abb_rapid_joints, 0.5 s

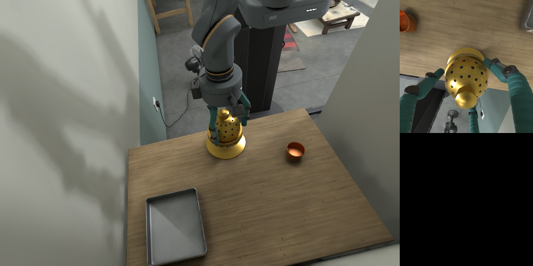R joints 14 25 38 110 -9 38 74, 491 -260 93, 0 1 -100, 84 -54 -1, 104. Torso joints 764. Base. Camera 871 -307 597, -59 -5 -81, 11 98 -14
MoveAbsJ [13.8,25.1,38.1,109.6,-9.2,38.1,73.7], vmax, fine, tool0;
g_MoveTo 104.3;
Set_torso [764.4];
Set_base [0.0,0.0,0.0];

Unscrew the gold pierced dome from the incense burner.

MoveAbsJ [13.8,25.1,38.0,109.6,-9.2,38.0,73.6], vmax, fine, tool0;
g_MoveTo 85.1;
